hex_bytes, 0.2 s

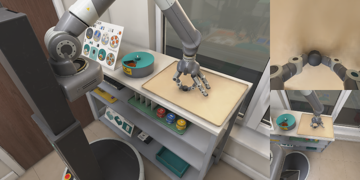R 230 620 761, 0 100 0, 90 0 -44, 25, tips 0 -26 175, 30 115 164, 0 22 177, -30 111 168. Base. Camera 649, -6 63 78, 100 9 0

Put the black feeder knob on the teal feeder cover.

80080177F800800800EF18008008008007BF8238008008008007D8819800800800
